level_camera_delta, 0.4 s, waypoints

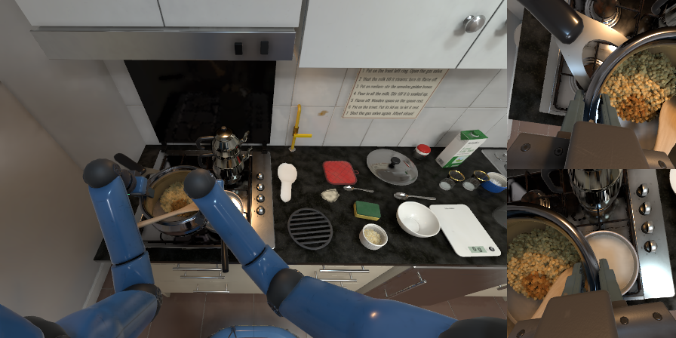R -140 636 432, -4 87 49, 100 2 5, 24. L -361 635 423, 2 93 36, 100 -3 0, 23. Base. Head 0 50. Camera 911, 0 77 64, 100 0 0

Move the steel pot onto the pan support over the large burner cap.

R414527523501501498476 L414525518501495503477 B500500500 E501500
